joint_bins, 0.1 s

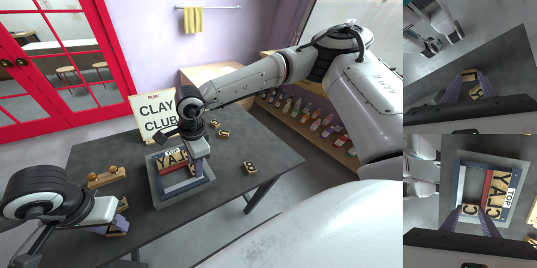R joints 107 34 -112 115 -81 74 -13, 391 -124 80, 0 -1 -100, 100 -1 0, 54. L joints 66 46 -78 129 -106 96 -120, 332 157 29, 0 0 -100, 34 94 0, 49. Torso joints 364. Base. Camera 144 -35 496, 65 -30 -70, -42 -91 0

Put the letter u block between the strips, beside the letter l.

130 132 128 125 131 131 130 127 132 125 131 128 134 133 134 78 128 128 128 128
